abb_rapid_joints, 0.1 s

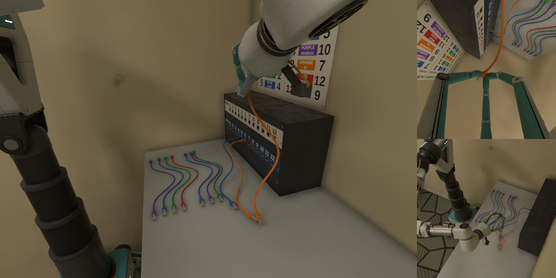R joints 63 67 -53 90 139 -69 -160, 600 -244 1200, 18 91 -39, -98 17 -4, 7, tips 0 -20 199, 4 2 200, -4 1 199. Torso joints 482. Base. Camera 395 -685 1262, 22 89 -40, 96 -27 -6
MoveAbsJ [62.5,67.5,-52.7,89.7,139.2,-68.9,-159.9], vmax, fine, tool0;
g_MoveTo 6.5;
Set_thumb [0.0,-20.3,198.6];
Set_index [4.0,1.9,199.9];
Set_middle [-4.2,1.1,199.3];
Set_torso [481.5];
Set_base [0.0,0.0,0.0];

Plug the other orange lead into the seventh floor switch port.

MoveAbsJ [61.6,70.6,-52.6,96.1,138.9,-65.4,-157.4], vmax, fine, tool0;
g_MoveTo 10.8;
Set_thumb [0.0,-12.1,196.4];
Set_index [-10.4,-6.2,193.6];
Set_middle [9.8,-5.2,193.2];
Set_base [0.0,-0.1,0.0];
